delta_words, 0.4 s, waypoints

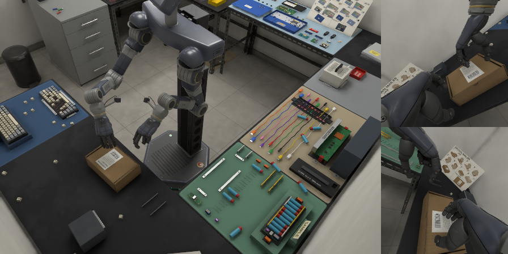R -357 1152 917, 7 100 -4, 38 -7 -92, 51, tips 15 14 124, 21 80 125, 4 80 125, -13 80 122, -28 83 109. L -200 1128 889, -18 96 -21, 61 28 74, 52, tips 15 -14 125, 24 -80 126, 7 -80 126, -10 -40 66, -21 -39 60. Base. Camera 2075, 2 75 66, 100 -3 0

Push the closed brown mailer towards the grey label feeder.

R left 21 up 29 away 49 tipnear 4 cw 7 open 12t500494500i500506500m500506500r500506500l500505500 L right 0t500500500i500500500m500500500r500500499l500500499 B500500500
